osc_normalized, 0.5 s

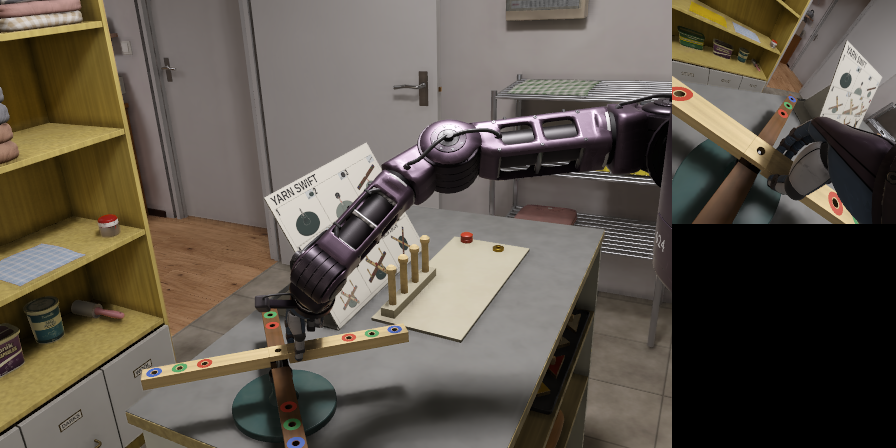R 630 -113 110, 13 3 -99, 26 -97 0, 23, tips 12 21 104, 19 57 105, 5 57 105, -9 35 47, -18 35 42. Base. Camera 464 732 666, 9 -92 -38, -99 -7 -7

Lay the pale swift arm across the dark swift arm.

[0.005, -0.002, -0.043, 0.000, 0.000, 0.000, 0.79, 0.000, 0.000, 0.000, 0.000, 0.000, 0.000, 0.000, 0.000, 0.000, 0.000, 0.000, 0.000, 0.000, 0.000, 0.000, 0.000, 0.000, 0.000]
